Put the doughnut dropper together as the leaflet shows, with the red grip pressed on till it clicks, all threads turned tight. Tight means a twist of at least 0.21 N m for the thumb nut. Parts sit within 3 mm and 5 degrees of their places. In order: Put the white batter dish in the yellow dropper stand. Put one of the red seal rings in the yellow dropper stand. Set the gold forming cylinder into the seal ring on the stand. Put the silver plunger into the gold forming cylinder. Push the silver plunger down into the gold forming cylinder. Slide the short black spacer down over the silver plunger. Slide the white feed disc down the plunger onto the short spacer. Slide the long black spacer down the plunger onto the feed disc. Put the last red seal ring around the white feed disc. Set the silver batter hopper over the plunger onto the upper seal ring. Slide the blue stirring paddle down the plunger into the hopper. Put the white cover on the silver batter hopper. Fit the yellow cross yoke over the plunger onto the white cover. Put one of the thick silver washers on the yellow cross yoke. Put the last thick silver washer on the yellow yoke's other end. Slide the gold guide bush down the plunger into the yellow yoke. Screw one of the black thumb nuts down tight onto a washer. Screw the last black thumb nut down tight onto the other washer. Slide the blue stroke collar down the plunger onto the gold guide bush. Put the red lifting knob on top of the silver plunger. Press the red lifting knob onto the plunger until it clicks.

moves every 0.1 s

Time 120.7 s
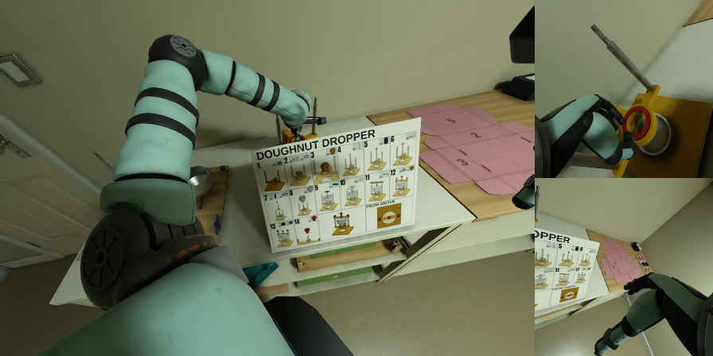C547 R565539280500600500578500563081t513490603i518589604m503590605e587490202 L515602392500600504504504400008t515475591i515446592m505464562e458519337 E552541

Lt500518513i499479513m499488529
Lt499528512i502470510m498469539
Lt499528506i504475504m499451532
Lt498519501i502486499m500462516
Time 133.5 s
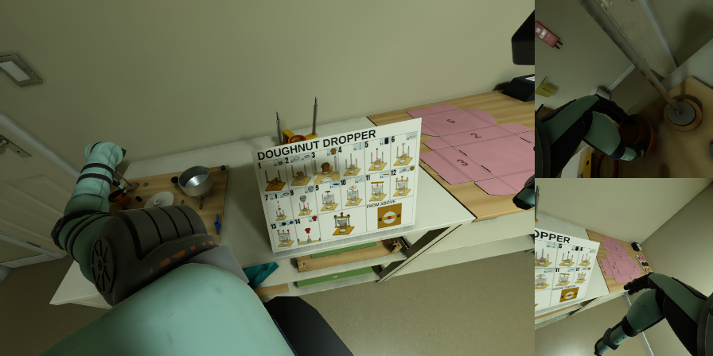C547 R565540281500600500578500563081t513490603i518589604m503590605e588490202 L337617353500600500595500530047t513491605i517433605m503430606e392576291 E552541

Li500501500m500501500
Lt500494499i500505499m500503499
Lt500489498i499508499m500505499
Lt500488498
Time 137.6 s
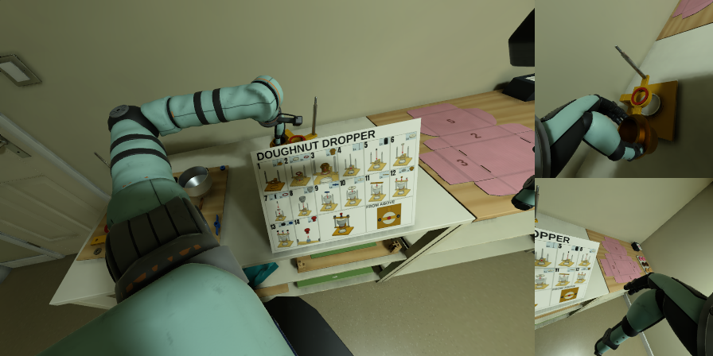C547 R565540280500600500578500563081t513490603i518589604m503590605e587490202 L502585367499600499479499402041t514489604i518435606m503435605e421543334 E552541

L530495513500508498500e525497514
L526498523501505499500e525526518
L524505534501503499500
L519510541
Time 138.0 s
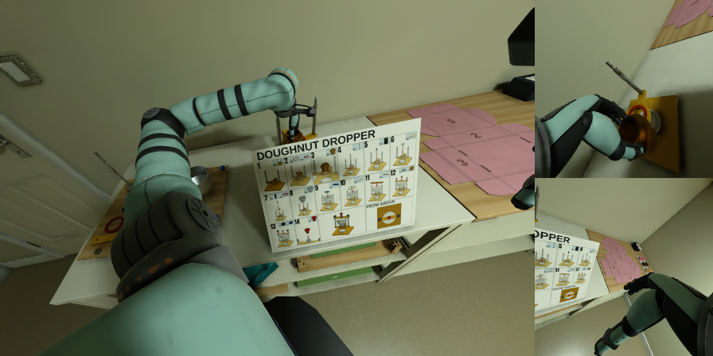C547 R565540281500600500578500563081t513490603i518589604m503590605e587490202 L513587380499600499473499404041t514489604i518435606m503435605e432549341 E552541

L514512543500498499500
L510511537501497499500
L507507526501497500500
L504503516
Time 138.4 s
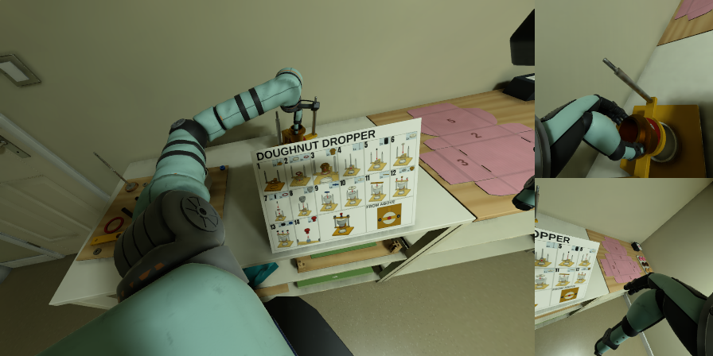C547 R565540280500600500578500563081t513490603i518589604m503590605e587490202 L516592395499600499477499403041t514489604i518435606m503435605e443560345 E552541

L503501509
L501499504501499499500
L500497501t500485498m501504499
hold
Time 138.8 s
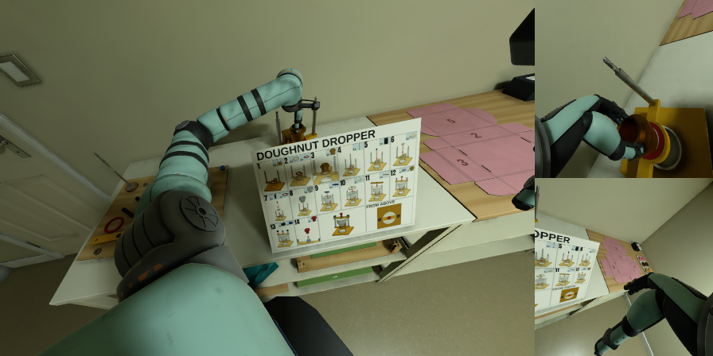C547 R565540280500600500578500563081t513490603i518589604m503590605e587490202 L517593397500600499478499402041t514489604i518435606m503435605e444561345 E552541

L500497499501500500500
hold
hold
hold
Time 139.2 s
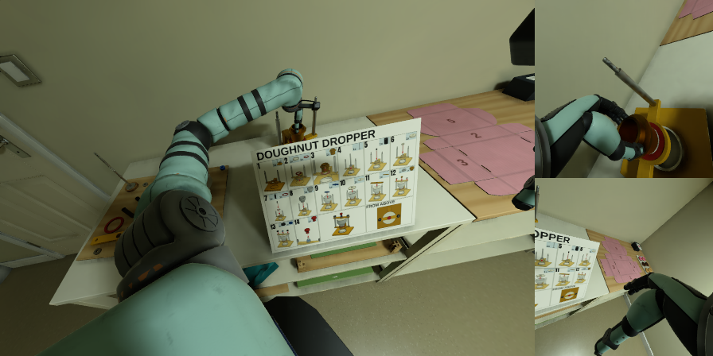C547 R565540280500600500578500563081t513490603i518589604m503590605e587490202 L517593397500600500478500402041t514489604i518435606m504435605e444561345 E552541

hold
hold
L499496497
hold
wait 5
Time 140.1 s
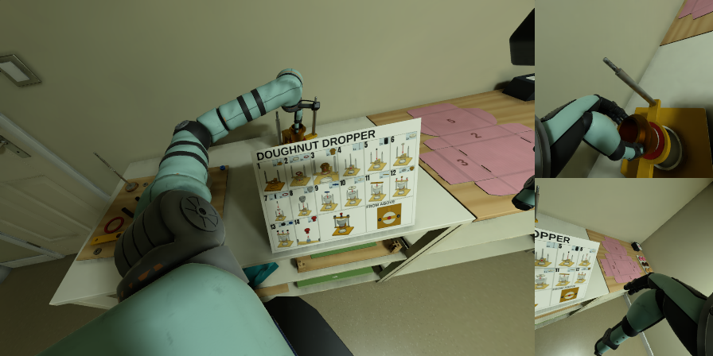C547 R565540280500600500578500563081t513490603i518589604m503590605e587490202 L517593397500600500478500402041t514489604i518435606m504435605e443561345 E552541

L499498497504500500500
L499500496508500500500
L499500496509500500500
L499500497508500499500
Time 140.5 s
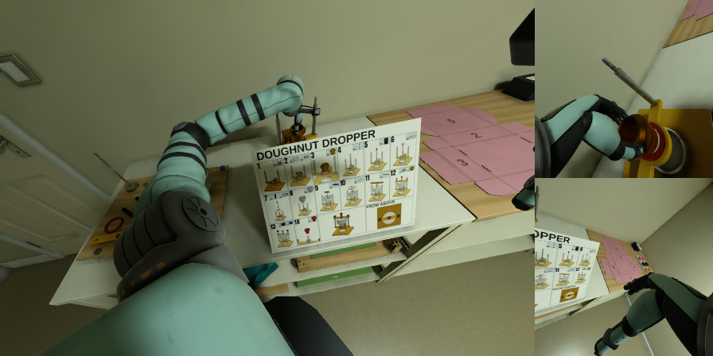C547 R565540280500600500578500563081t513490603i518589604m503590605e587490202 L517593397500600509478509403041t514489604i518435606m504435605e441561344 E552541

L500501498
L500502498501500500500
L500502497
L499502497
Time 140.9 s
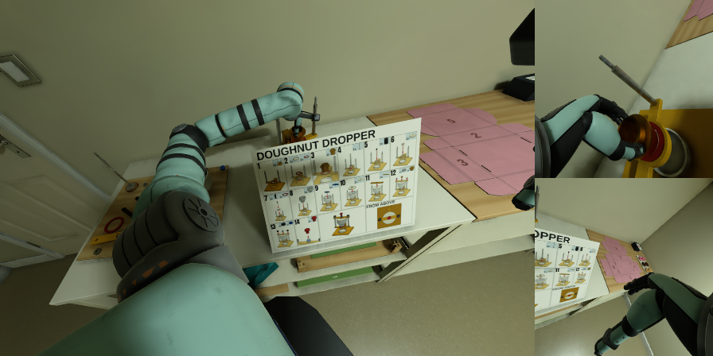C547 R565540280500600500578500563081t513490603i518589604m503590605e587490202 L517595396500599513478513403041t514489604i518435606m504435605e440562344 E552541

L499500499498500501500
L500499500495500501500
L501499501494500501500
L501500501495500501500
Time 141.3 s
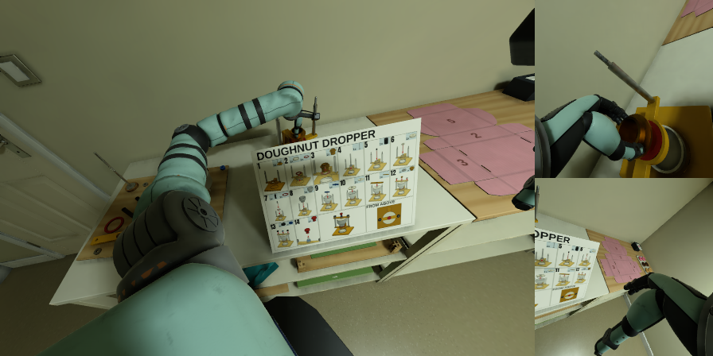C547 R565540280500600500578500563081t513490603i518589604m503590605e587490202 L517597397499600507478506403041t514489604i518435606m504435605e442563344 E552541

L501499501497500501500
L500499500498500501500
hold
hold
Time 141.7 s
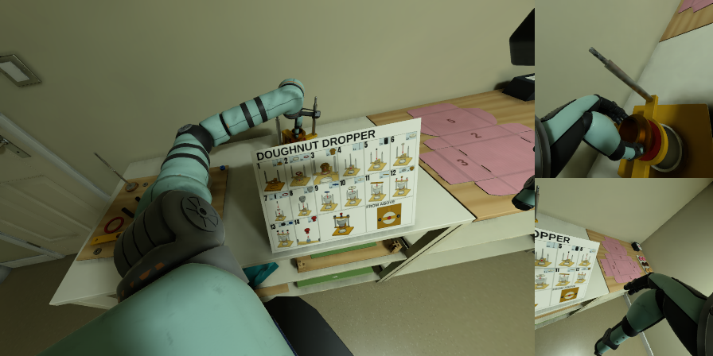C547 R565540280500600500578500563081t513490603i518589604m503590605e587490202 L517598397498600503478502403041t514489604i518435606m504435605e444563344 E552541

hold
L500502499500500500500
L500508499499500500500
L500510499
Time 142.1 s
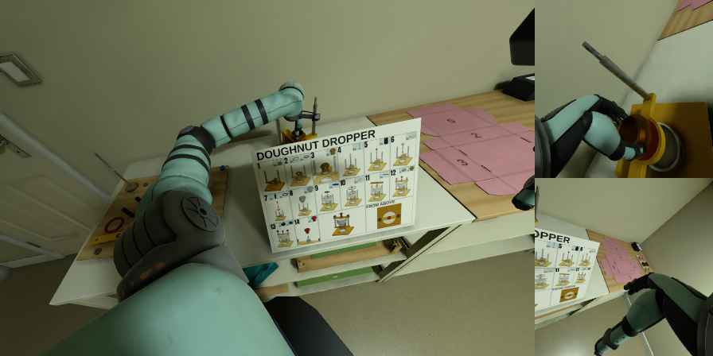C547 R565540280500600500578500563081t513490603i518589604m503590605e587490202 L517601398498600502478501402041t514489604i518435606m504435605e444565344 E552541

L499508499
L499505499500500500500
L500502498499500500500
L500499498
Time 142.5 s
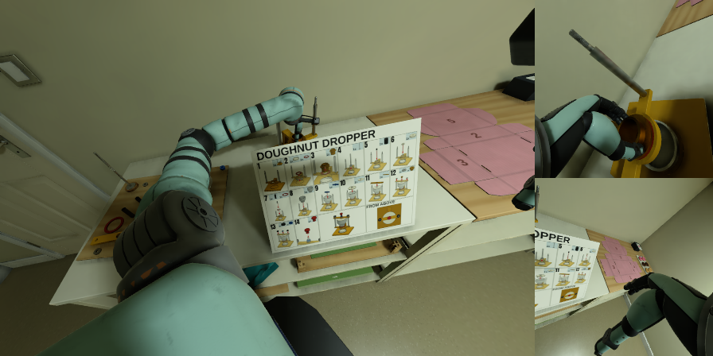C547 R565540280500600500578500563081t513490603i518589604m503590605e587490202 L517604398498600501478500402041t514489604i518435606m504435605e444566344 E552541

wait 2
L500498498t500493499i499505499m500502499
Lt499500500i500501500m500501500
Lt500501500i500499500m500499500
Lt500501500i500498500m500498500
Lt500502500i500498500m500497500
Lt500502500i500497500m500497500
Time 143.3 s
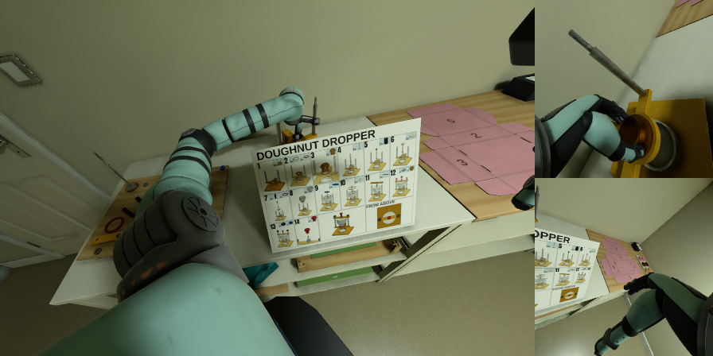C547 R565540280500600500578500563081t513490603i518589604m503590605e587490202 L517604398498600501478500402047t513492604i518433606m504432605e444566344 E552541

L499498499t500506500i500492500m500493500
Lt500504500
hold
hold
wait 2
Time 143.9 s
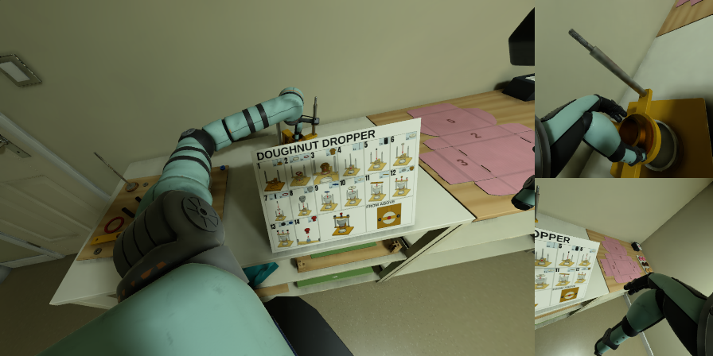C547 R565540280500600500578500563081t513490603i518589604m503590605e587490202 L517604398498600501478500402058t513496604i518425606m504426605e444566344 E552541

L500494499
L500488499
L500486498
L500487498
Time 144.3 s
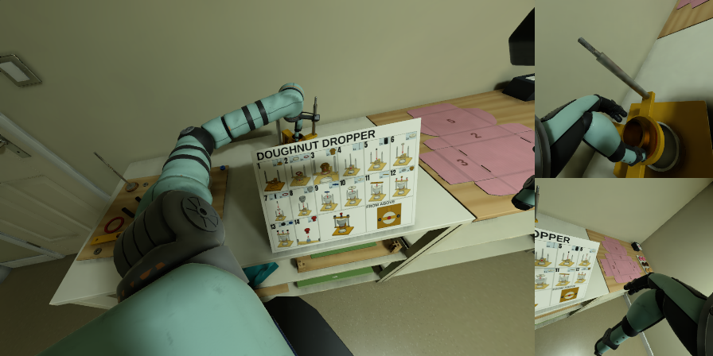C547 R565540280500600500578500563081t513490603i518589604m503590605e587490202 L517601398498600501478500402058t513496604i518425606m504426605e444565344 E552541

L500490498
L500493499
L499495499
hold
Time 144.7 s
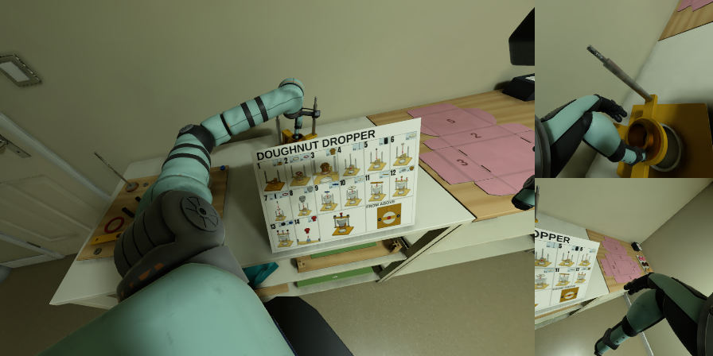C547 R565540280500600500578500563081t513490603i518589604m503590605e587490202 L517598398498600501478500402058t513496604i518425606m504426605e444564345 E552541

hold
hold
R499496498 L500495498
R499490497e497491499 L500488498e502494499
R499482497e494482497 L499480498501500500500e502485498
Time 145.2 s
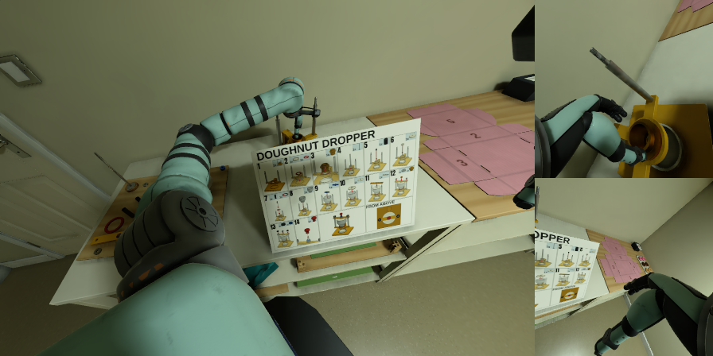C547 R565539280500600500578500563081t513490603i518589604m503590605e587489202 L517598398498600501478500402058t513496604i518425606m504426605e444563345 E552541

R498475497501500499500e492477497 L499474498e502479497
R498472497e492477497 L499472498e503479498
R499475498e494479498 L499475498e503481497
R501481499e496481499 L500480499e503483497
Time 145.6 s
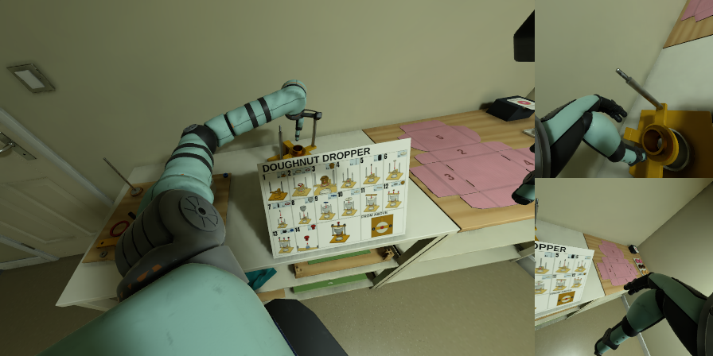C546 R569538283501600501578499563081t513490603i518589604m503590605e588489203 L522596401498600502477501403058t513496604i518425606m504426605e450564348 E552541

R502482500e496481499 L501481500e503483497
R501480499e495480499 L501480499e503483497
R500479498e496480499 L500479498e503483497
R500480498e496480500 L500479498e503483497
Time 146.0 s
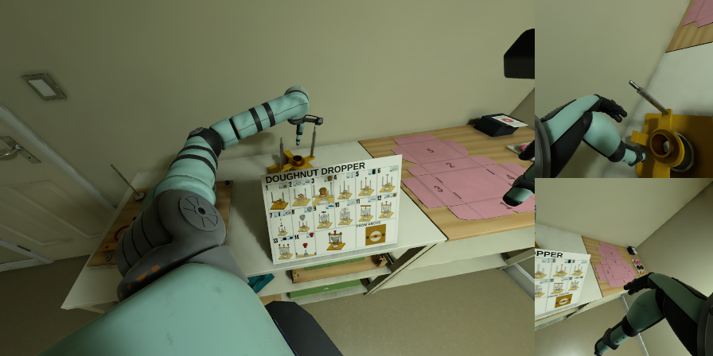C545 R573539286501600500578499562081t513490603i518589604m503590605e589490204 L526598404498600502477501403058t513496604i518425606m504426605e454565349 E552541

R500481499e496480500 L500480498e504484497
R501484499500500501500e497482501 L500483499e504485497
R502490499e499486502 L500490499e503489497
hold
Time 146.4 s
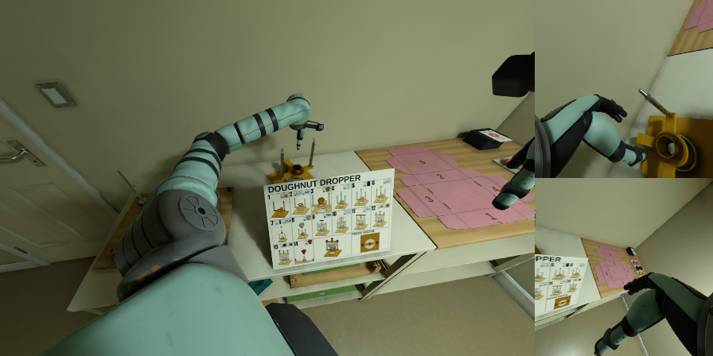C544 R576542289500600500578500562081t513490603i518589604m503590605e591491206 L529601407498600501477501403058t513496604i518425606m504426605e458568350 E552541

R500499499500500500500 L500499499500500500500
hold
hold
hold
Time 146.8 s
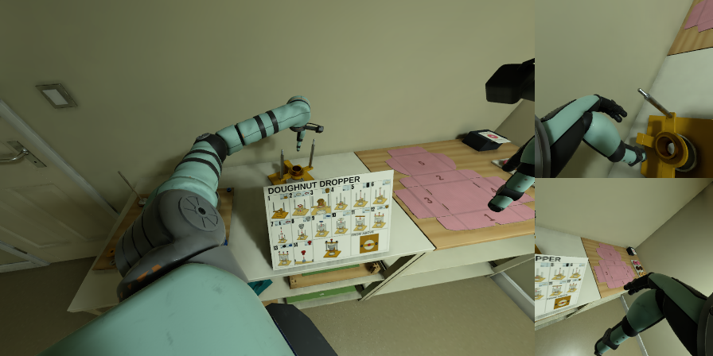C544 R576543289500600500578500562081t513490603i518589604m503590605e590491206 L529602407497600501477501403058t513496604i518425606m504426605e458568350 E552541

L490492489500501500500t499495500i500503500m500504501
L479488480501502500500t499490500i500509500m500510501
L469486473501503500500t500487500i500511500m500512500
L463484469501504501500t500488500i500511500m500512500
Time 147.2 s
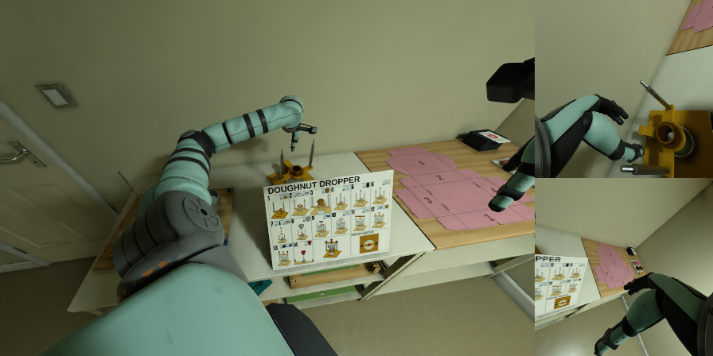C544 R576543289500600500578500562081t513490603i518589604m503590605e590491206 L521598400498600503475502403042t513488605i518433606m504434606e447564348 E552541

L459483468501504501500t500490500i500511500m500506500
L459485470500504501500t500497500i500506500m500505500
L466490478t500497500i500505500m500504500
L474495487499501502500t500498499i500503499m500503499
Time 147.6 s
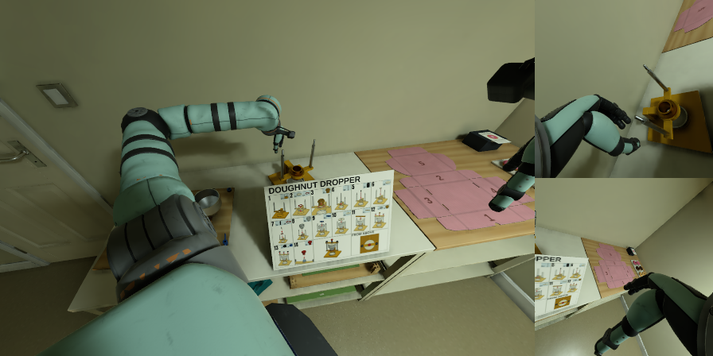C544 R577543289500600500578500562081t513490603i518589604m503590605e591491207 L505593389497600504469503405025t513480605i518442606m504442606e429544340 E552541

L478498491499501502500t500499500i500501500m500502500
L470498494498498503500t500499500
L455498498498494504500
L447497500499490506500
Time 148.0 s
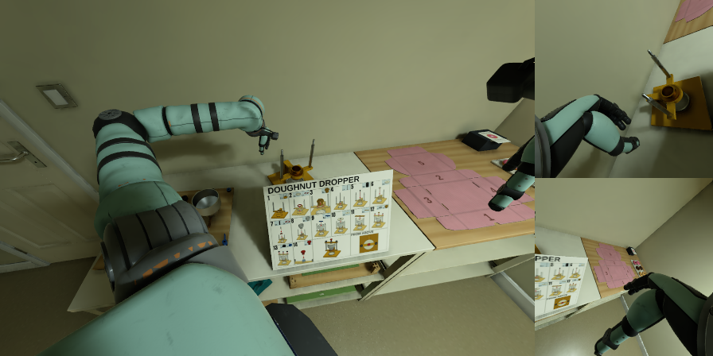C544 R576543289500600500578500562081t513490603i518589604m503590605e590491207 L490593386493600502472500404022t513478604i518443606m504444605e418547333 E552541

L446496500499487507500
L448495500499487508500
L449496500499487508500
L449496500499487508500
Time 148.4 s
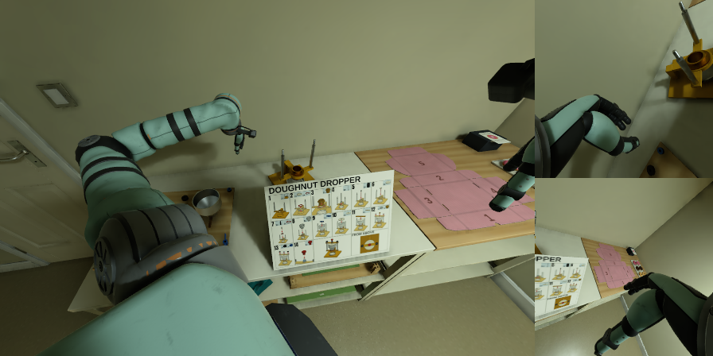C544 R577543289500600500578500562081t513490603i518589604m503590605e591491207 L467592387483599498491496400022t513478604i518443606m504444605e410555325 E552541

L449496500499487507500
L448497501499487507500
L447497501499487508500
L447496500499488508500
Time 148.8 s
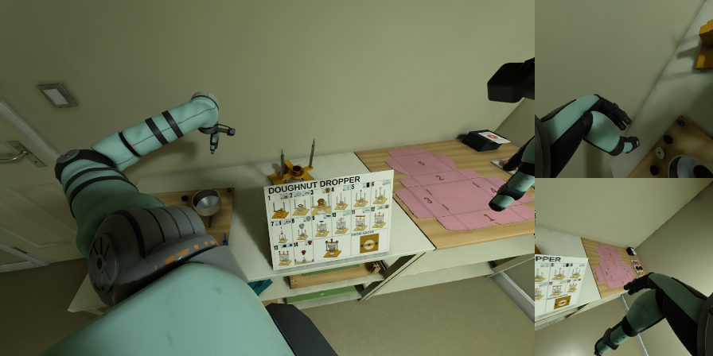C544 R577543289500600500578500562081t513490603i518589604m503590605e591491207 L444591387474596492511495401022t513478604i518443606m504444605e403558317 E552541

L448496500499488507500
L449497501499487507500
L449497501499487507500
L448497501499487507500
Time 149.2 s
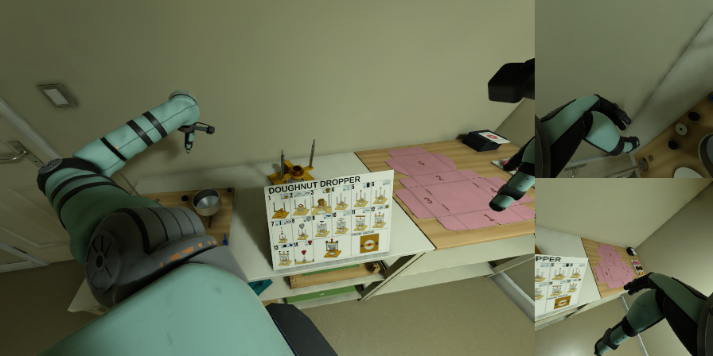C544 R577543289500600500578500562081t513490603i518589604m503590605e591491207 L421590388468593485530495405022t513478604i518443606m504444605e400558312 E552541

L448497501498487508500
L448496501499488508500e499505497
L448497501499488507500e500509498
L448498501499488507500
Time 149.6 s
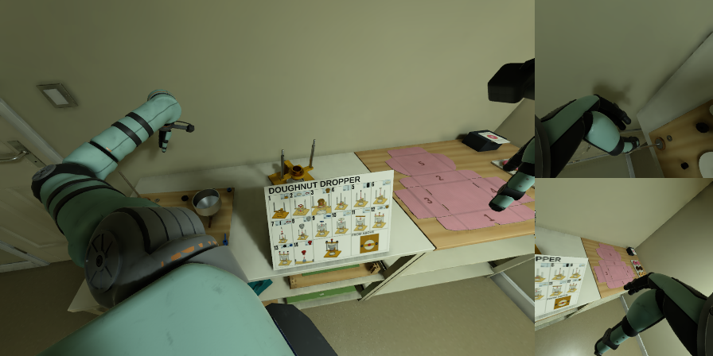C544 R577543289500600500578500562081t513490603i518589604m503590605e591491207 L397589388462589475548496412022t513478604i518443606m504444605e399560310 E552541

L448498501499487507500
L449499500499487508500
L449503500499487508500
L450511500499487506500
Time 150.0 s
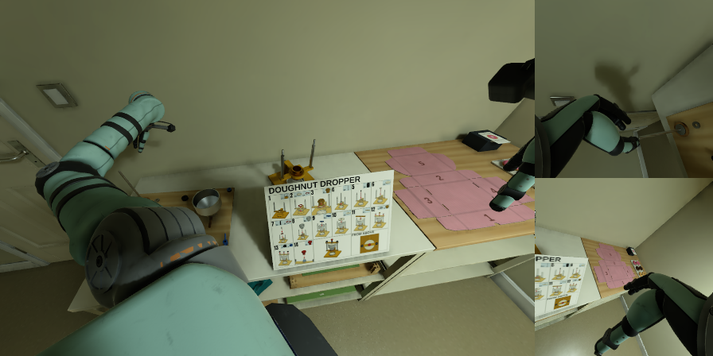C544 R577543289500600500578500562081t513490603i518589604m503590605e591491207 L374589388459585465565500424022t513478604i518443606m504444605e400559312 E552541

L453519499500486505500
L459525497500486504500
L466528497500487502500
L476523497500490501500
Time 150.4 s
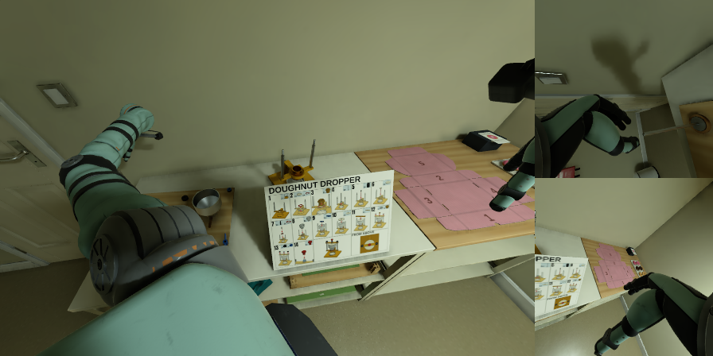C544 R577543289500600500578500562081t513490603i518589604m503590605e591491207 L356600387464583456579502439022t513478604i518443606m504444605e405561319 E552541

L486516497501494501500
L493510498501497501500
L496505498500498500500
L498501498
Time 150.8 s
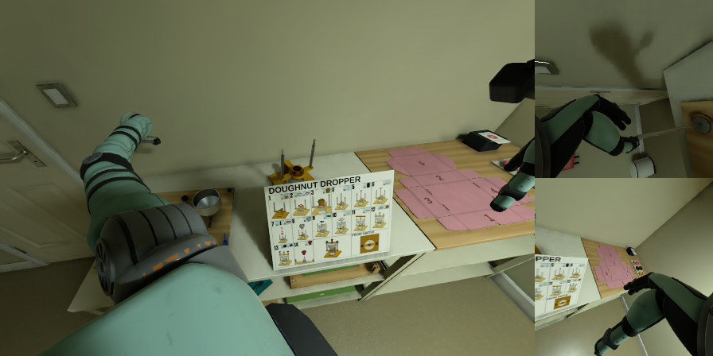C544 R577543289500600500578500562081t513490603i518589604m503590605e591491206 L351606386467582454584502445022t513478604i518443606m504444605e409563323 E552541

hold
hold
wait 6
L501499498
hold
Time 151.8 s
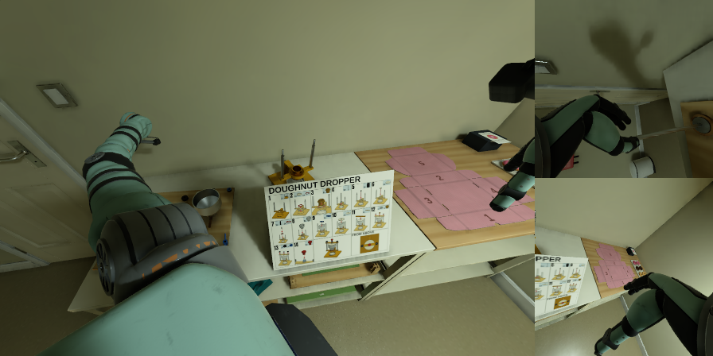C544 R577543289500600500578500562081t513490603i518589604m503590605e591491207 L351606387467582454584502445022t513478604i518443606m504444605e409563323 E552541

L501499498
hold
hold
hold
Le502504501
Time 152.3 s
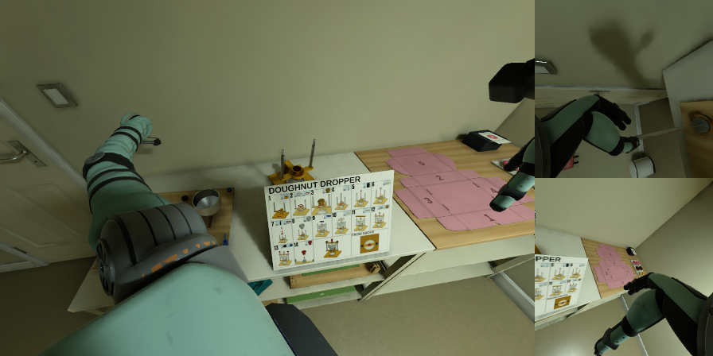C544 R577543289500600500578500562081t513490603i518589604m503590605e591491207 L351606387467582454584503445022t513478604i518443606m504444605e409563323 E552541

Le503509501
Le505514502
hold
Le504507502
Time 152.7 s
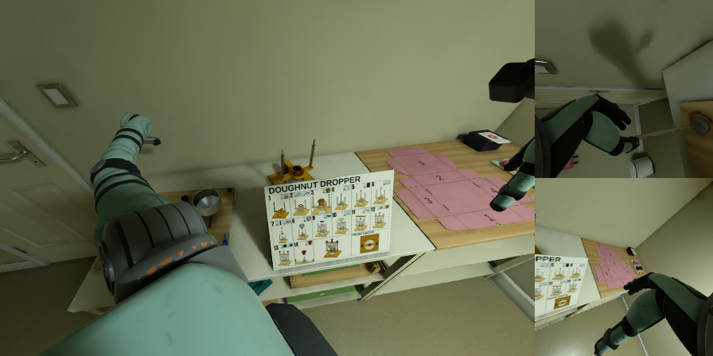C544 R577543289500600500578500562081t513490603i518589604m503590605e591491206 L351606387467583454584502445022t513478604i518443606m504444605e410567324 E552541

hold
hold
hold
L496507493
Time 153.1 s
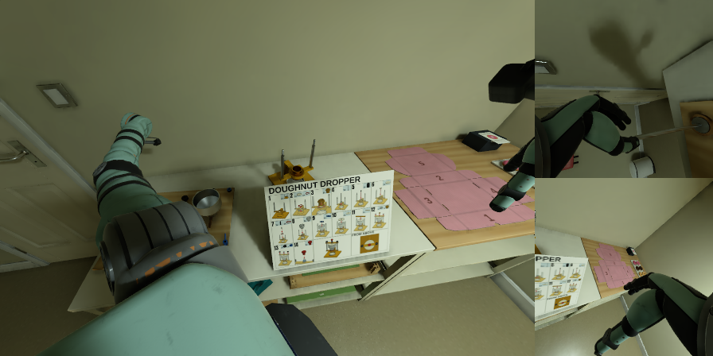C544 R577543289500600500578500562081t513490603i518589604m503590605e591491207 L351607386467582454584503445022t513478604i518443606m504444605e411569324 E552541

L493515489501500501500
L493516489
L494513490
L496508493
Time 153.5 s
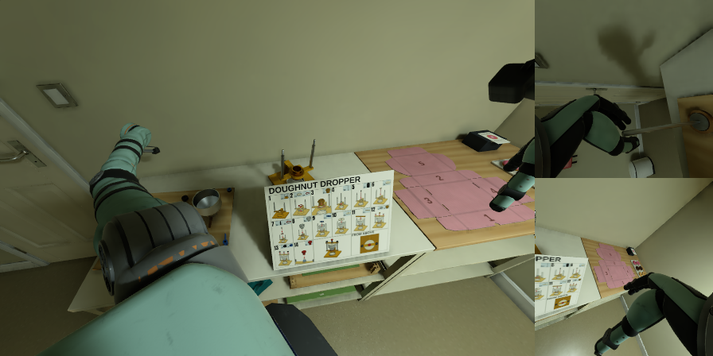C544 R577543289500600500578500562081t513490603i518589604m503590605e592491207 L348614383466583455584504445022t513478604i518443606m504444605e409572320 E552541

L498504495
L500501497
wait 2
L500498498
Lt500497500i500504500m500503500
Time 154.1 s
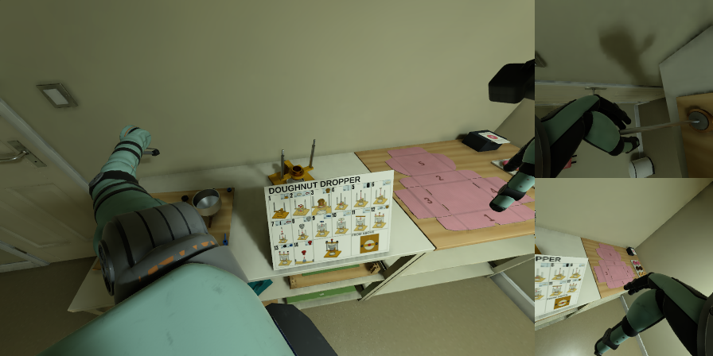C544 R577543289500600500578500562081t513490603i518589604m503590605e591491207 L348615382467583454584504445022t513478604i518443606m504444605e409573319 E552541

Lt500495500i500506500m500505500
Li500506500m500506500
Lt500496500i500507500m500506500
Lt500496500i500506500m500506500
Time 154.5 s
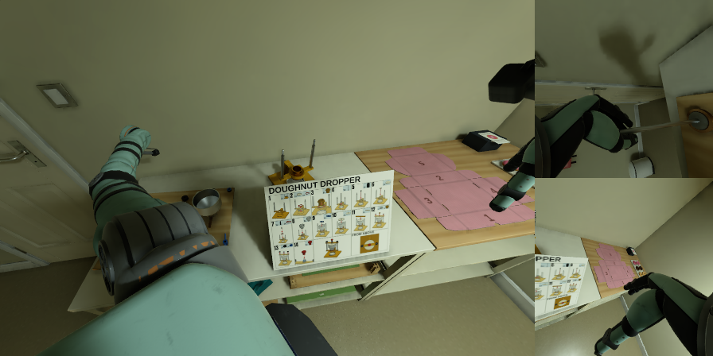C544 R577543289500600500578500562081t513490603i518589604m503590605e591491207 L348615382467583455584504445010t513473604i518451606m504451606e409573319 E552541

Lt500496500i500507500m500506500
Lt500496500i500507499m500506499
Lt500495500i500503499m500505499
Lt500496499i499504498m500501499
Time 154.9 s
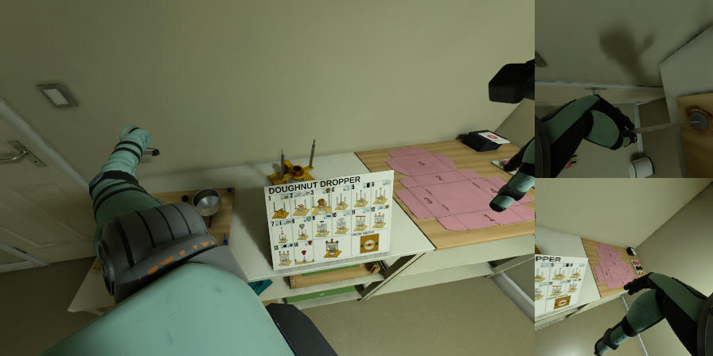C544 R577543289500600500578500562081t513490603i518589604m503590605e591491207 L348615382467583455584504445003t513471605i518455606m504457605e409573319 E552541

Lt501492497i499506498m500500499
Lt501490496i499508497m500501499
Lt501493497i499507497m500501499
hold
